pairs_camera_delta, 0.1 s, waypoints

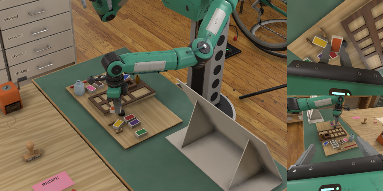R -210 -409 2045, 24 80 -55, -93 3 -36, 110. L -101 48 1775, 6 78 62, 15 -62 77, 25. Camera 1975, 0 -80 -60

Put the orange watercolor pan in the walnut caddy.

R: position x=+0 y=+1 z=+0 rotation rx=-0.1 ry=+0.0 rz=+0.0 | L: position x=-34 y=-45 z=+54 rotation rx=+1.8 ry=+21.9 rz=+14.1 grip=-9
